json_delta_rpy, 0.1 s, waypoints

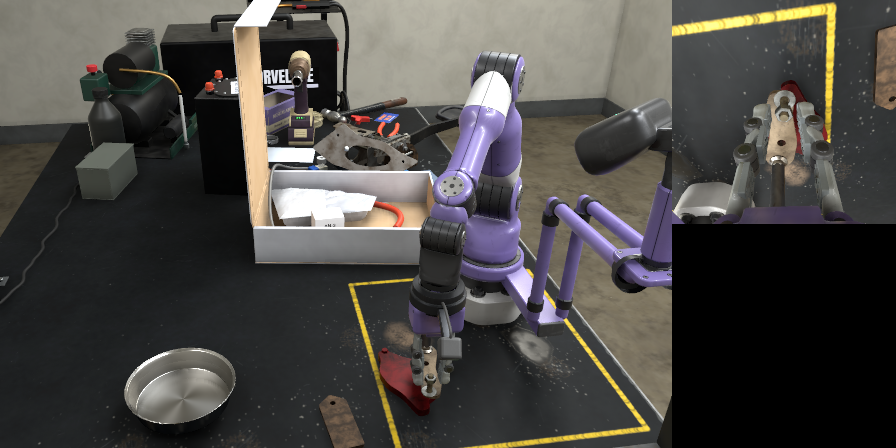R 168 254 78, 0 0 -100, 100 -7 0, 22. Camera 385 883 658, -12 -87 -48, -99 14 0

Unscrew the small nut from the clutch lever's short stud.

{"arm": {"position": {"x": 0.3, "y": -0.2, "z": -0.5}, "rotation": {"roll": 0.0, "pitch": 0.0, "yaw": -14.9}, "grip": 0.13}}
